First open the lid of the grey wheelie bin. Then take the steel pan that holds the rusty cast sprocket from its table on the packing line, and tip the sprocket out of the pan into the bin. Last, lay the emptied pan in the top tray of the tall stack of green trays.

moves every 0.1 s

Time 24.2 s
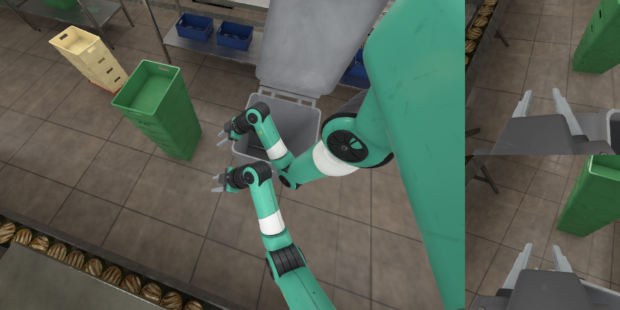C569 R486655326444583504507500600037e554629281 L483655277444583504506499600037e536617219

B527525592
B527526592
B527526592
B527526592
B527525592
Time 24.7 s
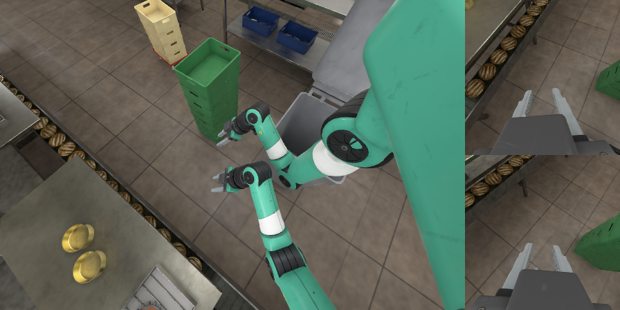C569 R486655326444583504507500600037e551629280 L483655277444583504506499600037e535617218

B527525592
B527525591
B526525589
B526524586
B525523584
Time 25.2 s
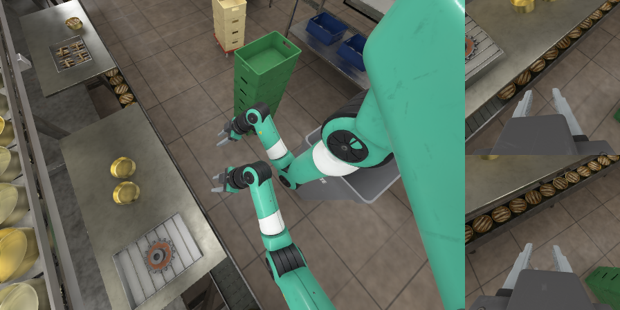C569 R486655326444583504507500600037e554629281 L483655277444583504506499600037e536617219

B525523582
B524522580
B523521577
B521520573
B520519569
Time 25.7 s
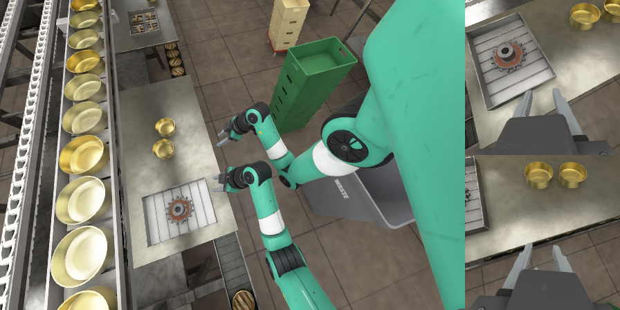C568 R486655326444583504507500600037e552629280 L483655277444583504506499600037e535617218

B519518565
B519516561
B518515556
B516514551
B514513547
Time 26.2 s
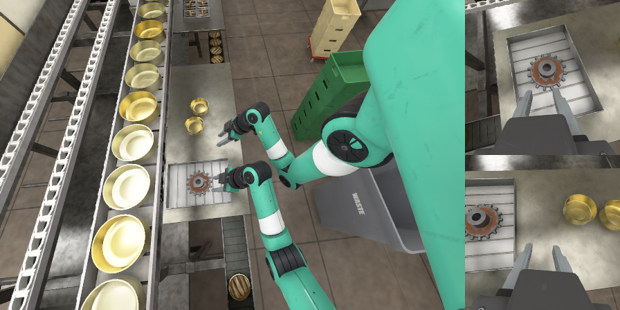C569 R486655326444583504507500600037e553629281 L483655277444583504506499600037e536617219

B512511542
B511509537
B510508531
B508507526
B506505520
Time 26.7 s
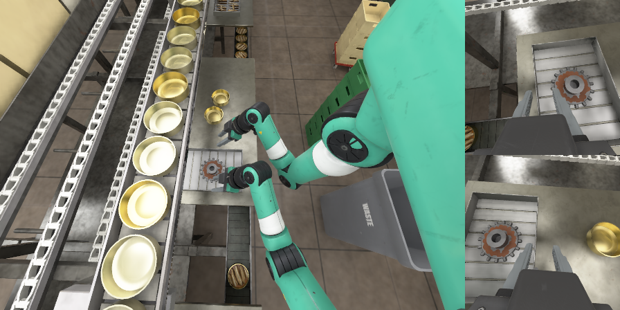C569 R486655326444583504507500600037e554629281 L483655277444583504506499600037e536617220

B504503514
B503502508
hold
hold
hold
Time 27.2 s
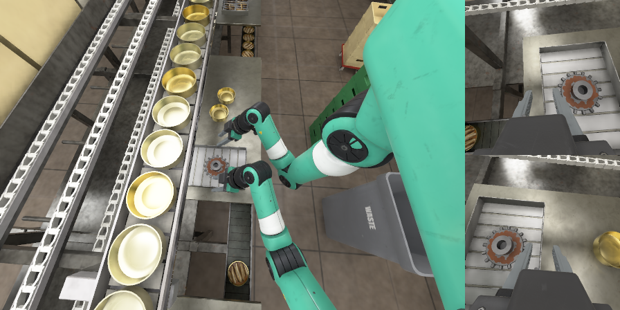C569 R486655326444583504507500600037e554629281 L483655277444583504506500600037e536617220

R500504500 L500504500
R500509500 L500509499
R501518499 L501518499
R502525499 L502525499
R502528499 L502528499500501500500
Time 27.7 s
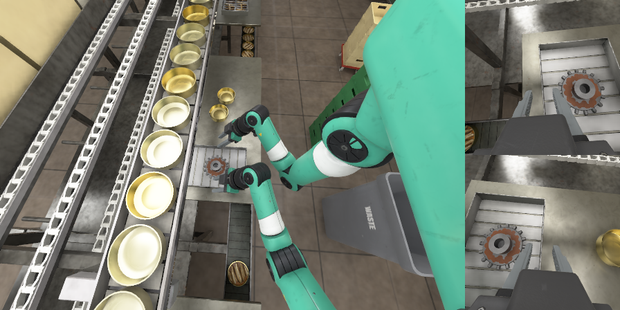C569 R486660326444583504507500600037e556629280 L483660276444583504506500600037e537618219

R502528500 L501528500
R501525500 L501525500
R501522500 L500522500
R500520500 L500520500
R500518500 L500518500
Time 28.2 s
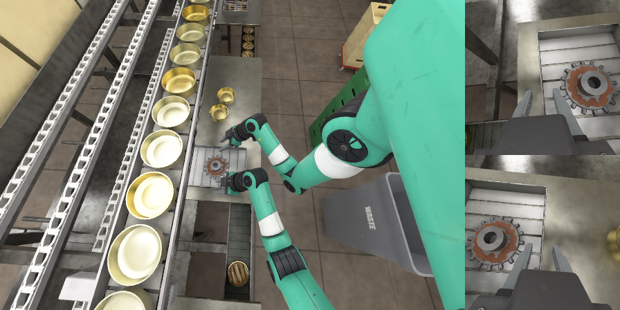C569 R487670326444583504506500600037e558629277 L483670276444583504507500600037e537619217

R500514500 L500514500
R500510500 L500510500
hold
hold
hold
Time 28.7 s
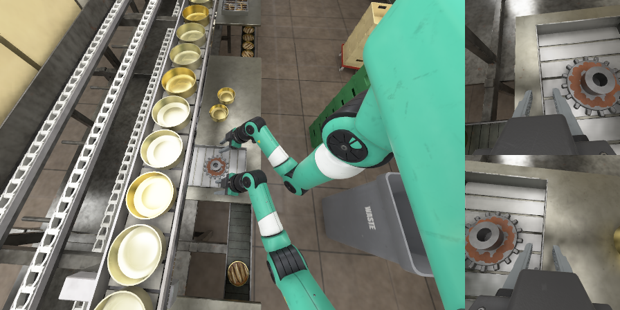C569 R487675326444583504507500600037e558629276 L483674276444583504507500600037e537619217

hold
R500500500500500500463 L500500500500500499463
hold
hold
hold
hold
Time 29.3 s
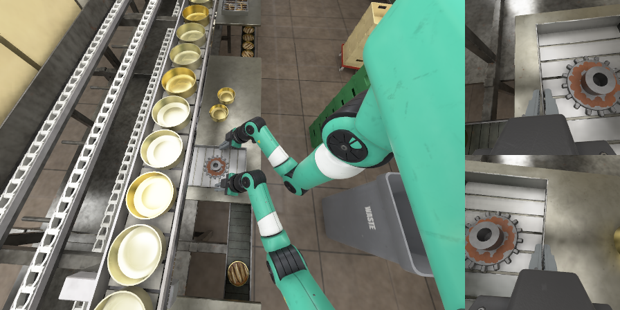C569 R487675325444583504506500600003e558629276 L483675276445583504507500600003e537619217

hold
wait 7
R500499500 L500499500
R500496500 L500496501
R500491500 L500491501
R500484501 L500484501
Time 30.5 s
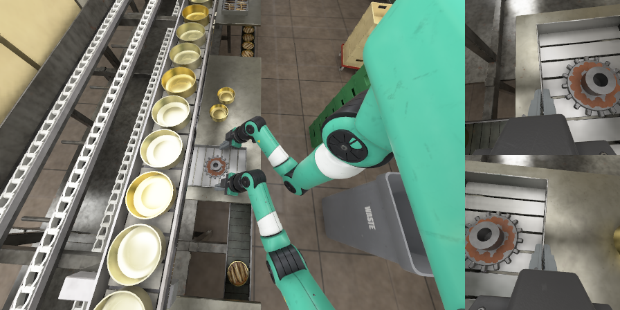C569 R487674325444583504507500600003e558629276 L483674276445583504506500600003e537619218

R499476501 L500476502
R499472501 L500471501
R499469501 L500469501
R499472501 L500470501
R499477501 L500476501
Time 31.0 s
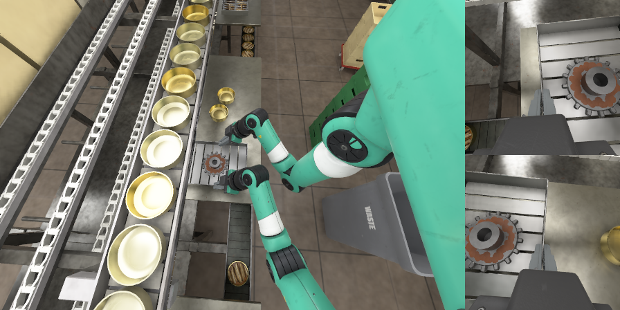C569 R487662325445583503506500600003e556629279 L483662276445583504506500600003e537618218

R499485500 L500483501
hold
hold
hold
R500499501
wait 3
B497499497
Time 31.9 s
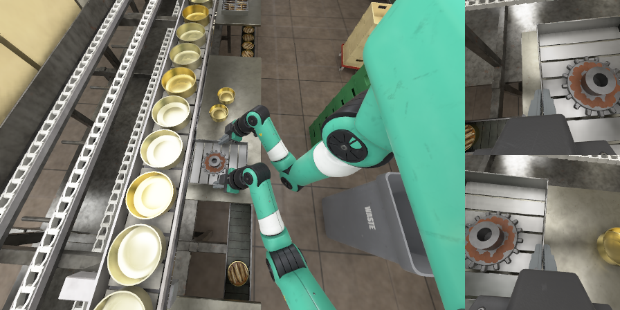C569 R487660326444583503506500600003e556629280 L483659276445583503506500600003e536618219

B492497492
B485495485
R501498501 B478493478
B472491472
B466489466
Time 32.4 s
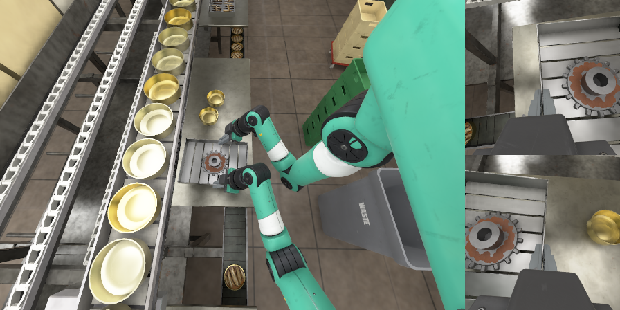C569 R487660326444583503506500600003e556629280 L483659276445583504506500600003e536618219

B461487461
B455486455
B450484450
B445483445
B441482440
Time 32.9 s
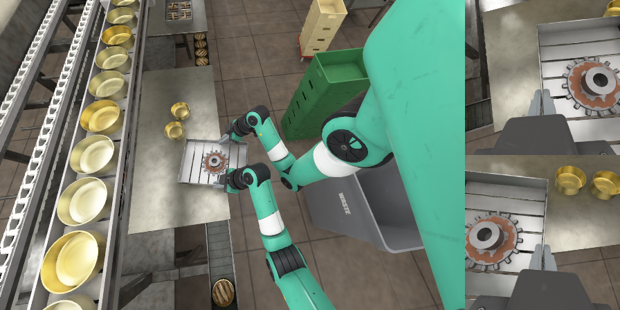C569 R487660326444583504506500600003e556629280 L483659276445583504506500600003e536618219

B437482436
B434481433
B431480431
B428479429
B426479427
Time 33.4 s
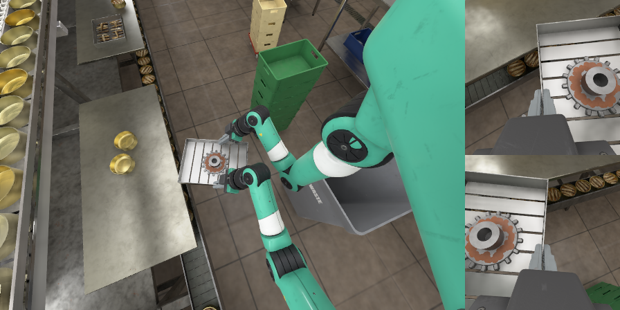C569 R487660326444583504506500600003e556629280 L483659276445583504506500600003e536618219

B425479425
B425479424
B425478424
B425478425
B426479426
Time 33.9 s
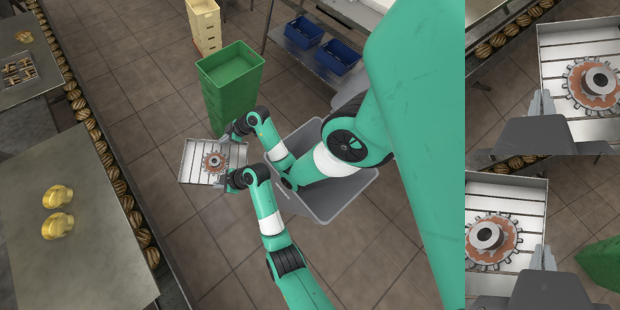C568 R487660326444583504506500600003e556629280 L483659277445583504506500600003e536618219

B427479428
R499499499 B430480430
B433480433
B436481436
B440482440
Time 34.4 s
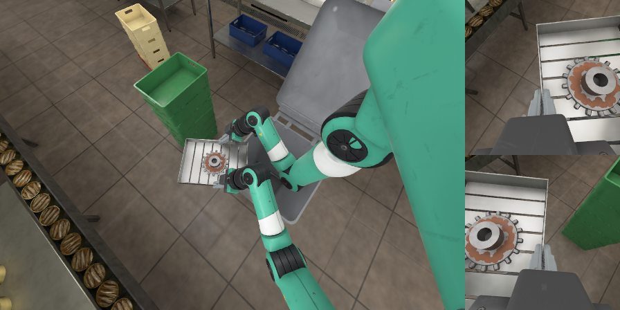C569 R487660326444583503506500600003e556629280 L483659276445583504506500600003e536618219

B444483444
B449485448
B454486453
B459487459
B465488465
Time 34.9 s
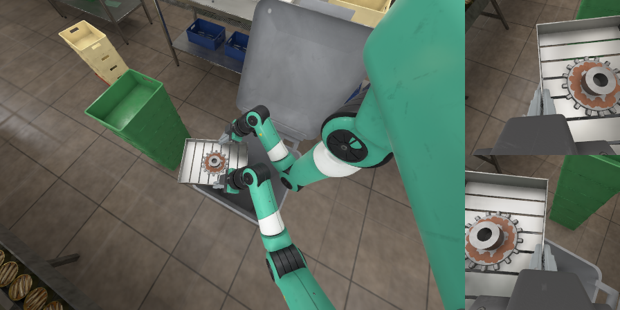C569 R487660326444583503506500600003e555629280 L483659276445583504506500600003e536618219

B471490470
B477492476
B483494483
B490497490
hold
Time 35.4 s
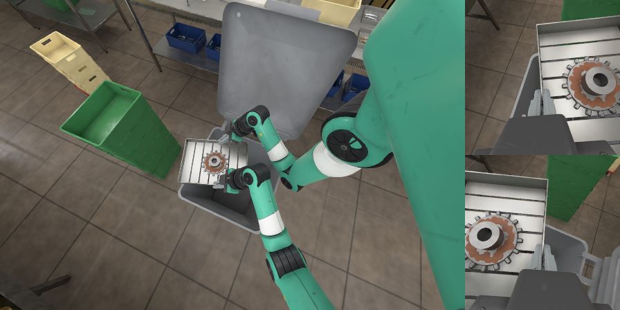C569 R487660326444583504506500600003e556629280 L483659276445583504506500600003e537618219

hold
hold
hold
L500498500500500500500
R500501500 L500500500
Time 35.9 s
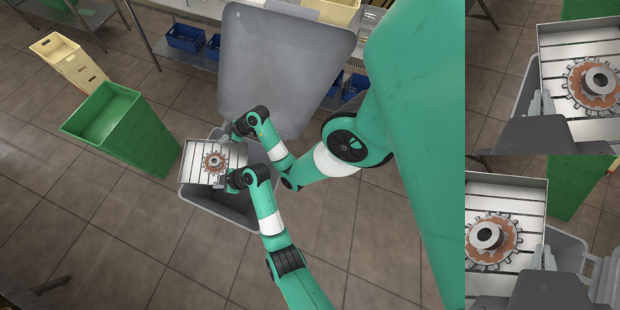C569 R487660325444583503506500600003e556629280 L483659276445583504506500600003e536618219

R500507500e500508500 L500506500e500508500
R500515501e500516500 L500515501e500516500
R500524501e500524500 L500524500e500524500
R500530501e501527499 L500530501e501527499
R500531500e501528498 L500531500e501528499
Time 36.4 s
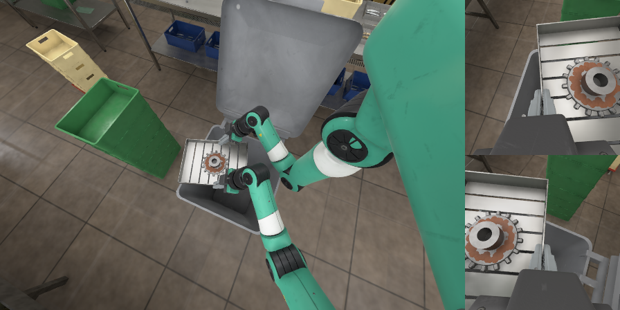C569 R487661326444583503506500600003e556628279 L483661276445583503506500600003e536617219

R500529500e501528499 L500529500e501529499
R500527500e500528500 L500527500e500528499
R499526501e500528501 L500525501e500528500
R499527501e500528500 L500527501e500528500
R499526501e500528500 L500526501e500528500
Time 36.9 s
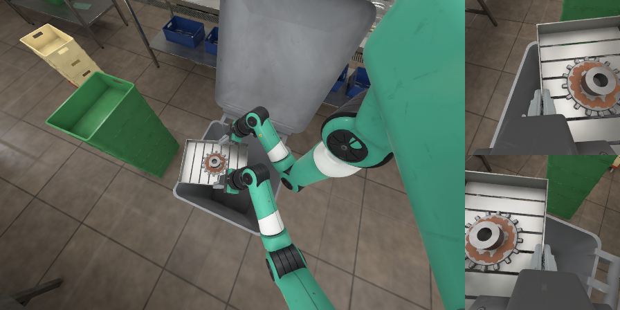C569 R487661325445583503506500600003e556629279 L483661276445583503506500600003e536618219

R500526500e500528500 L500526500e500528499
R500524500e500528500 L500524500e500528500
R500519500e499527502 L500519500e500527500
R500511501 L500511501
R499504501
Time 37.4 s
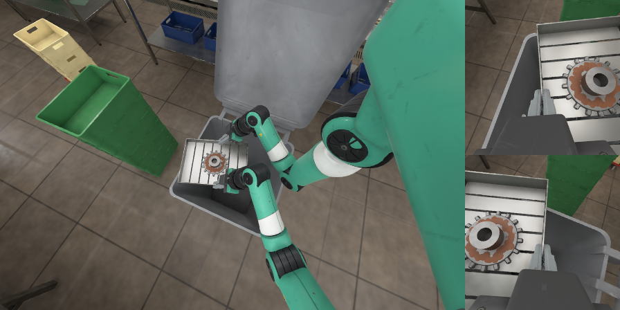C569 R487660325445583504506500600003e556629280 L483659276445583504506500600003e536618219

R499500501
hold
hold
R499496500501500503500 L500497500501500503500
R497493501501500506500 L499493501501501507500
R495486501501500512500 L497486502502501512500
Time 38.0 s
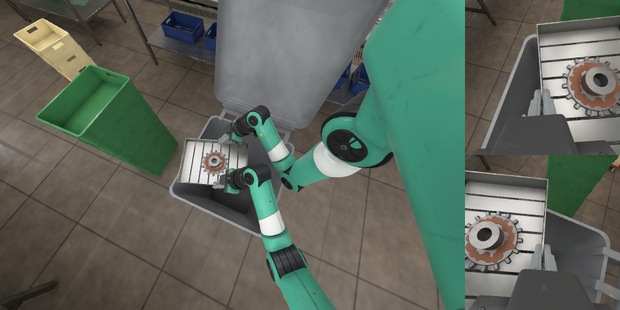C569 R487659325443582504506500600003e556629279 L483659276444583504506500600003e537618218

R494480502502501516500 L494479503502502517500
R493473504502501520500 L492473505502502520500
R492470505502502521500 L491469506502503521500
R492468506502503520500 L490468507502503521500
R492467506502503520500 L489468507502504520500
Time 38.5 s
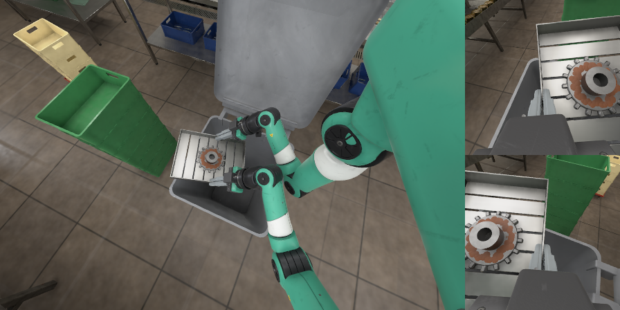C569 R484649327424564506507500600003e558629274 L480649278424565506507500600003e541620217

R492466507502504520500 L488466508502504520500
R491465507502504520500 L487465508502504521500
R491463508503504521500 L486462509503505522500
R491460509503504522500 L486460510503505523500
R492458509503505523500 L485457511503506524500
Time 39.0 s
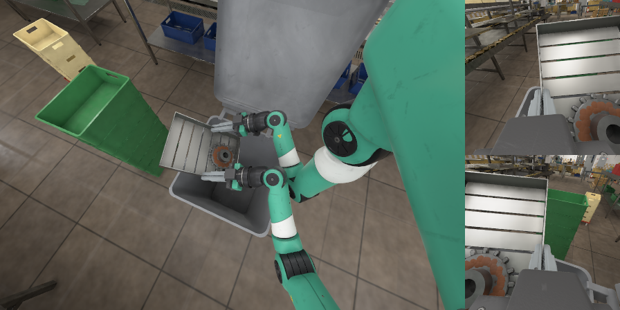C569 R480635330409539512512499599003e559628270 L474635281409539512512499599003e542620216

R493458509504505523500 L486458511504506524500
R495459508504505523500 L488459510504506524500
R496460507504505523500 L490460509504505524500
R498462505504504523500 L492461508504505524500
R501464504505504524500 L495463507504505524500
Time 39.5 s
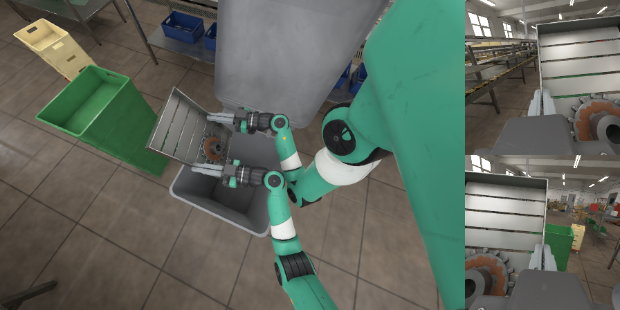C569 R478619332402509518518499598003e560628266 L469620284402510518518499598003e542621214

R504467503505504524500 L499467505505505524500
R507471501505503524500 L502471503505504524500
R510475500505503523500 L507475501505503524500
R513479498505502523500 L511479500505503524500
R517483497505501523500 L516483498505502524500
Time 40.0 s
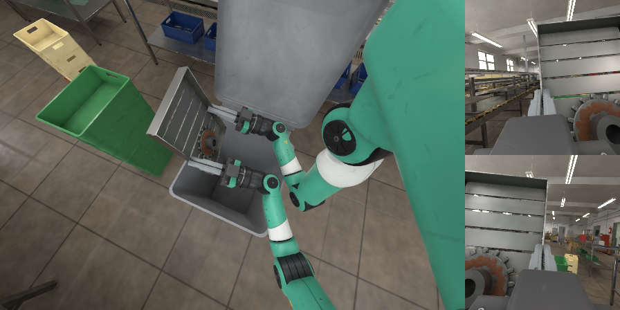C569 R481607333406474522523499597003e561627263 L470607285406475522523499597003e542622213

R519487496505501523500 L519487497505501524500
R521490496505501522500 L521490497505501523500
R521492495505501521500 L521493496505501522500
R519494495505500519500 L520495496504501520500
R517495495504500517500 L518496496504501518500
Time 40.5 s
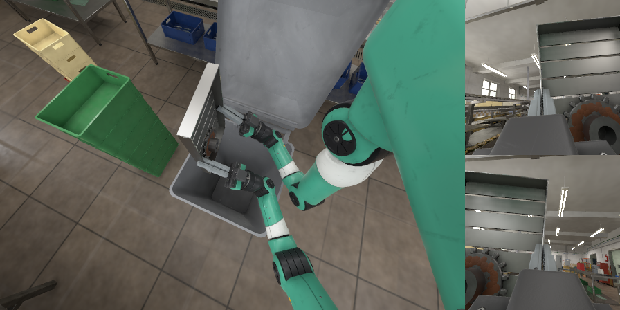C569 R490603331421442520524499597003e561627264 L478603283420443520524499597003e541620216

R514496497503500514500 L515497498503501515500
R510497498502500510500 L511497499502501511500
hold
R502499499501500502500
R498499501500500500500 L498498501500500500500
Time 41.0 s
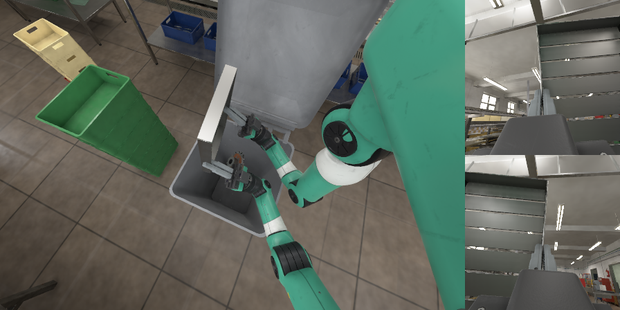C569 R494602330429432518525500597003e561628266 L482602283428433518525500597003e540618219

hold
hold
L500500500
hold
hold
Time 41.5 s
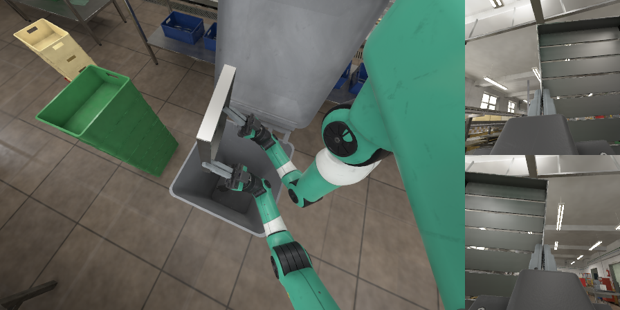C569 R494602330429432518525500597003e561628267 L482602283428433518525500597003e540618219

hold
hold
hold
hold
hold
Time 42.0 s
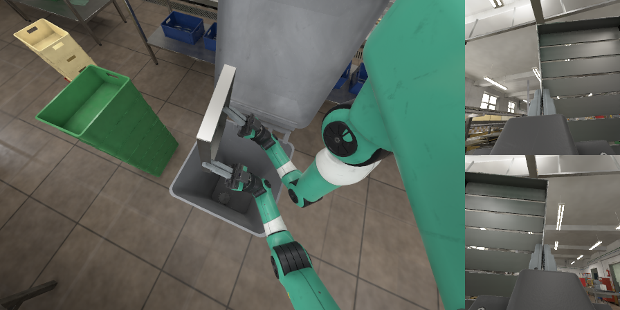C569 R494602330429432518524500597003e561628267 L482602283428433518525500597003e540618219

hold
hold
R497500500500500497500 L498500501500500498500
R493500501499500494500 L496501501499500495500
R487501502498499488500 L490502502497500490500
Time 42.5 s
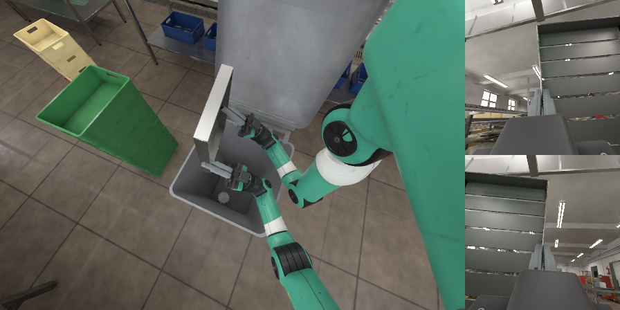C569 R493602331427434518524499597003e561628266 L481602283426435518524499597003e540618219

R482502504496499483500 L485502504496500485500
R478503505495500479500 L481504505495500481500
R477505506494500477500 L479505506494501479500
R478508506494500476500 L480508506494501479500
R479511505494500476500 L481510506494501478500
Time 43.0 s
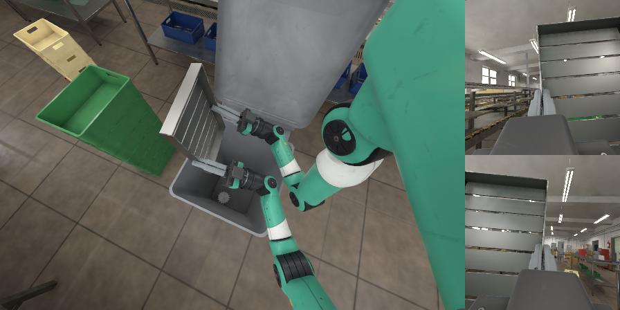C569 R484604332410461521523499597003e561627263 L473604284410461521523499597003e542621214

R482516504494500476500 L485514504494500478500
R485520502495499476500 L489518503494500478500
R489525501495498476500 L494522501495499478500
R493529499495497475500 L498526500495498478500
R496533498495497475500 L501529498495498477500
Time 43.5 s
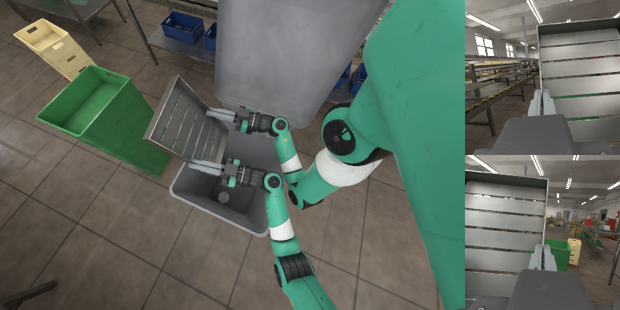C569 R479614333402496520520500598003e560627265 L469613285402494520520499598003e542621214

R499536496495497475500 L504533497495497477529
R501540495496496475500 L507536495496497477500
R503540494496495476500 L510539493496496477500
R505542493495495477500 L512541492496496477500
R507544492495496477500 L514542491496496477500
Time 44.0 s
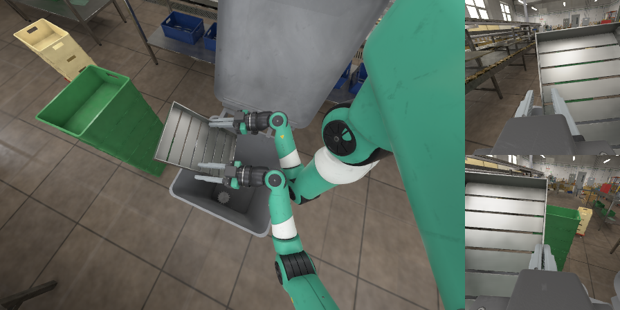C569 R480630331406532514514498599003e559628269 L472628282405527515515499599032e543621215

R509548491495496476500 L515545491496496476500
R509550491495496476500 L516547491497496476500
R510553491496496476500 L516550491497496476500
R509555491496496476500 L516550491497496476500
R510554492496497476500 L516545491497496476500
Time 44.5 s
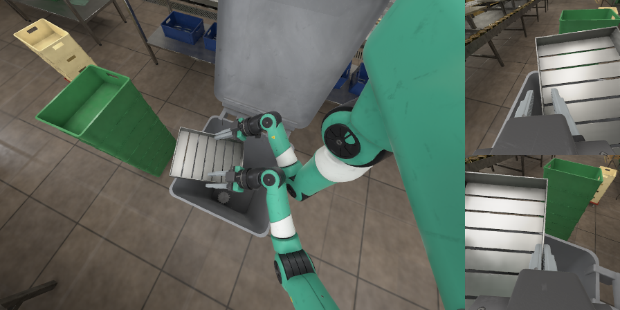C569 R483652327423563507508498600003e559629272 L479648279418557508509499600032e542620216

R508550494496498477500 L515535492498496476500
R504539500497496479500 L512522493498497476500
R498527507498494482500 L505512492498497477500
R487507520499489487500 L492505487499495481500
R478491531500485492500 L477502480500492486500
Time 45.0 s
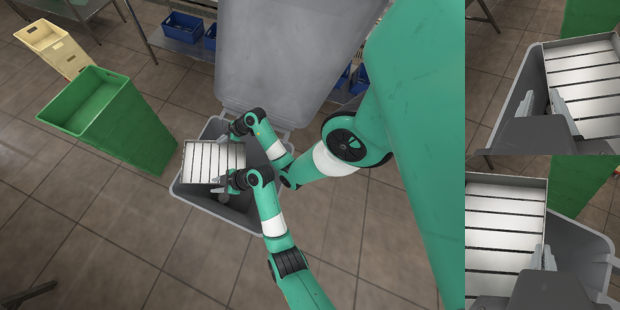C569 R483665330442582500498498600003e555629281 L481656274440580503504500600032e538619218

R470479539501482497500 L463501470500487492500
R467473542501480499500 L454500462500485496500
R465471542501480501500 L450500455500483499500
R467471540501480501500 L450500450500482500500
R472475533501484501500 L452500446500482500500
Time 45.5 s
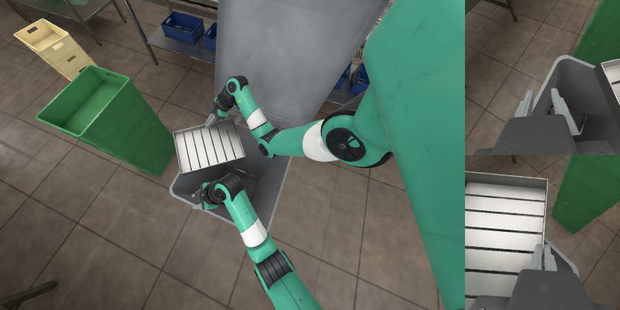C569 R469655346446583485469497595003e537622306 L462656258445583491482499598032e529618215

R480481524501488500500 L455500445499482500500
R488488514500493500500 L460500444499483500500
L465500446499484501500
L473499455500487501500
L480499467500490501500
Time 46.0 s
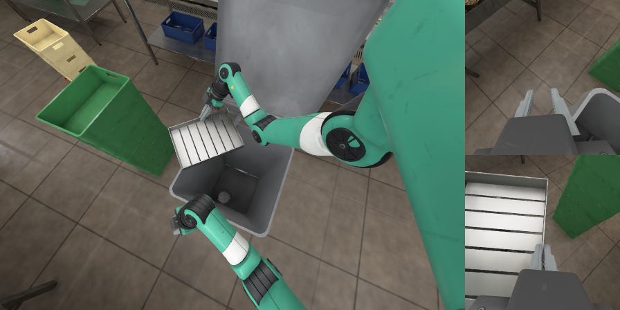C569 R465651351447583482461495592003e531616316 L448656238448583479462499592032e521618209

L489499481
R500499500498500499500 L495500492499497500500
hold
hold
hold
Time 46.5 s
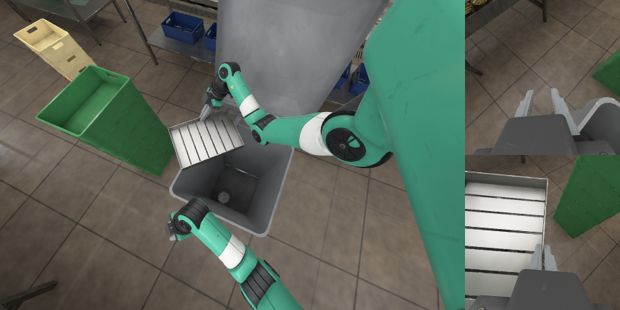C569 R465651351448583481461496592003e531616316 L446656233449583476457500590032e520618208

hold
B500499501
B502495503
B504490506
B506483509
B508478513
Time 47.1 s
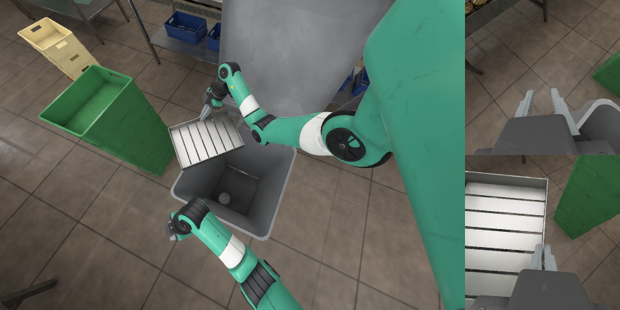C569 R465651351448583481461496592003e531616316 L446656233449583476457500590032e520618209

B511472516
B513467519
B515462522
B517457525
B519452528
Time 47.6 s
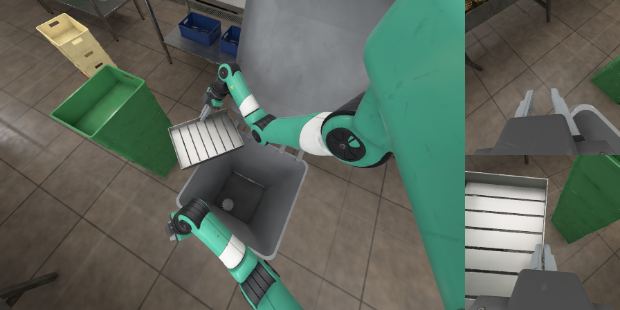C569 R465652351448583481461496592003e532616314 L446656233449583476457500590032e520618206

B521448530
B522445533
B524441535
B525438537
B526435538
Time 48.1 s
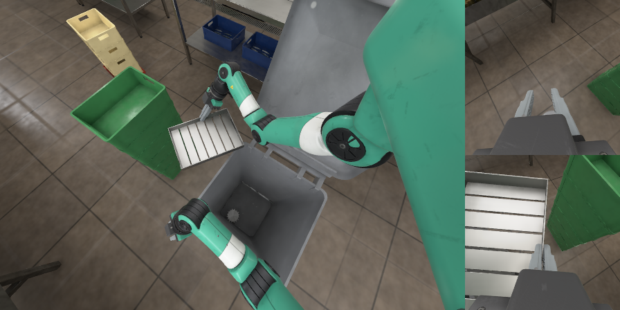C569 R465651351448583481461496592003e531616316 L446656233449583476457500590032e520618208

B527432540
R500499500 B529430541
B530428542
B530428543
B530427543
